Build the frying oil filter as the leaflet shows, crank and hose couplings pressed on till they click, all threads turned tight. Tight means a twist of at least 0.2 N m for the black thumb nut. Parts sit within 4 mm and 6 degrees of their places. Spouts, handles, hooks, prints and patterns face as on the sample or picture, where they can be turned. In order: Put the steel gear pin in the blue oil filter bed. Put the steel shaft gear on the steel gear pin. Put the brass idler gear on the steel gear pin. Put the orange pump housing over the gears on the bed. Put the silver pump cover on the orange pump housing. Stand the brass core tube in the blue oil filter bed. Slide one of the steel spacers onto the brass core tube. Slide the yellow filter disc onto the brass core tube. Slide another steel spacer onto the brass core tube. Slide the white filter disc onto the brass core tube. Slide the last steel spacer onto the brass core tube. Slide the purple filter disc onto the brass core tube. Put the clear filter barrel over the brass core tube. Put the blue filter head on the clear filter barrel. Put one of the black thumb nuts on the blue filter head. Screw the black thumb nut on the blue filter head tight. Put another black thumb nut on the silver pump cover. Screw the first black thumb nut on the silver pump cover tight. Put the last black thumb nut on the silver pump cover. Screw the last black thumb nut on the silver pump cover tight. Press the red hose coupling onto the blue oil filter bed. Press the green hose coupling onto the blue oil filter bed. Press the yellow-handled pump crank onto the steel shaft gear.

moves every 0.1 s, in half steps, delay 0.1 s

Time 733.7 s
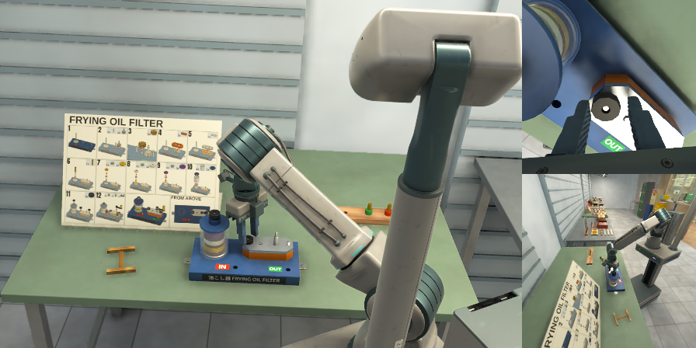C533 R499748554506600494567501574036e499640485

R506444499500492500500
R536432500502474502500
R570438500502456502512
R599464500500448502500
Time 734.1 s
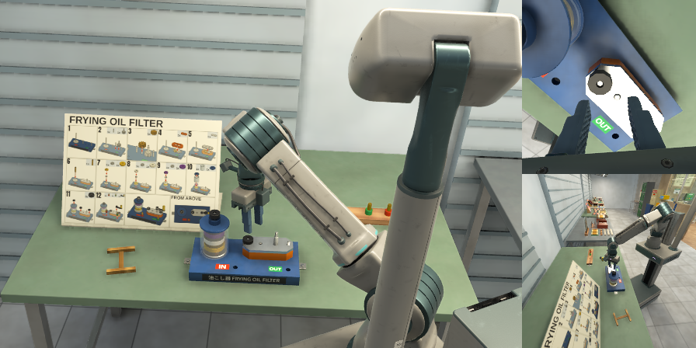C533 R507735553506600496552500586048e505629482

R613496499498446502500
R619518498498444502500
R619526498500444502500
R619528498500444502500
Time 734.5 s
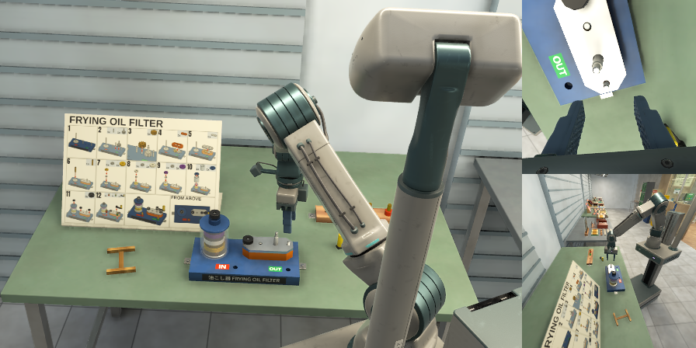C533 R532737553506600499513500599048e519621488

R617528498500442502500
R617530498498444502500e580492543
R616530496498444502500e584498545
R616530496498444502500
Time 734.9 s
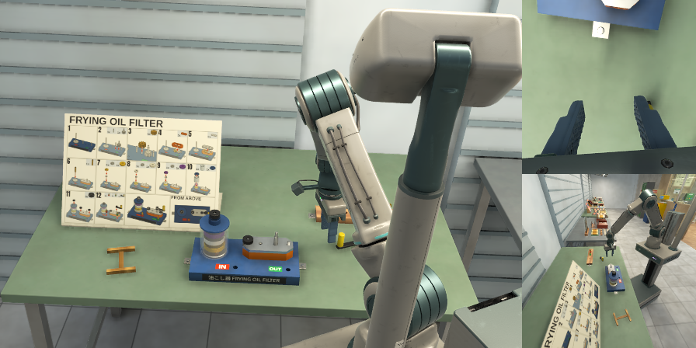C533 R558744553504600501470500595048e537619498

R616530496498444502500
R616532496498442502500
R615530499498442502500
R615530499498444502500
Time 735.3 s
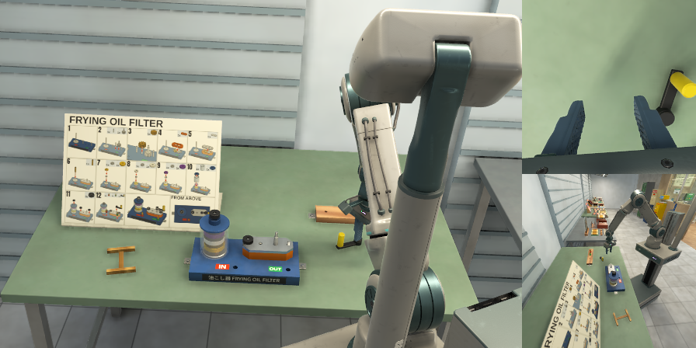C533 R583750553502600502433500574048e560620506

R614530497498444502500
R612530497498446502500
R606528498498450502500
R584522498498460502500
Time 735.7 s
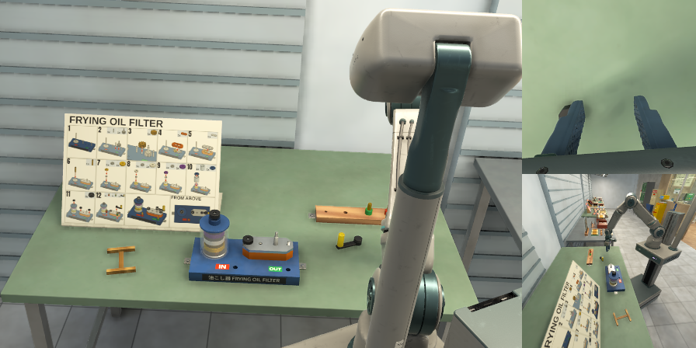C533 R608757552500600501409500542048e582626510

R558514497498472500500
R528506499500484500500
R508502499
hold
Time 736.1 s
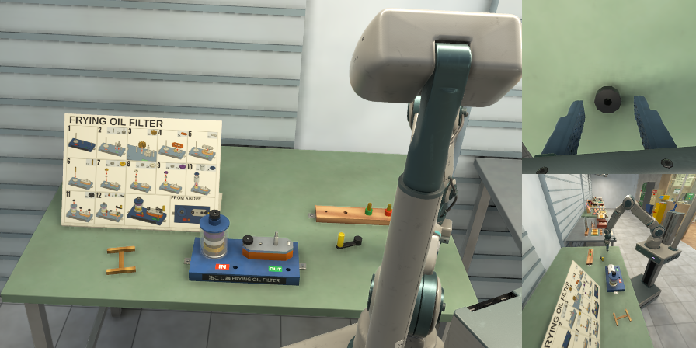C533 R616759552499600500404499529048e590628510

hold
hold
hold
R502518500500508498500
R502534502498514498500
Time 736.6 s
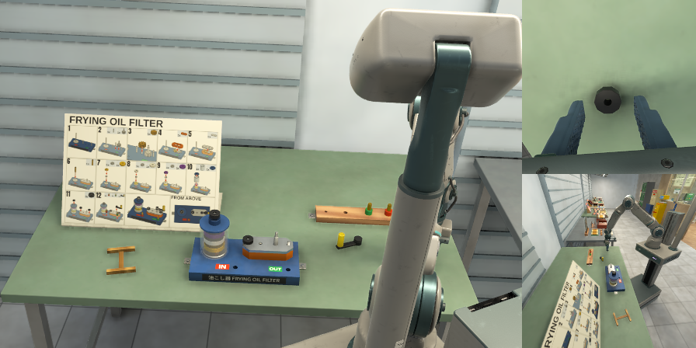C533 R616759552500600500404500530048e589629510

R500528502498510500500
R502508500500504500500
hold
R500500500
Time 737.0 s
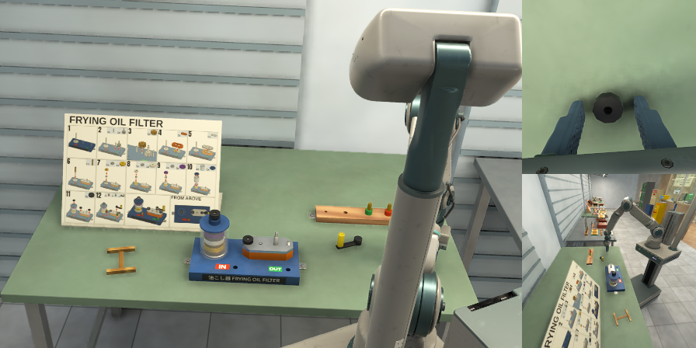C533 R616764552500600499407500536048e590632512

R498502502500500500472
R500500500
hold
hold
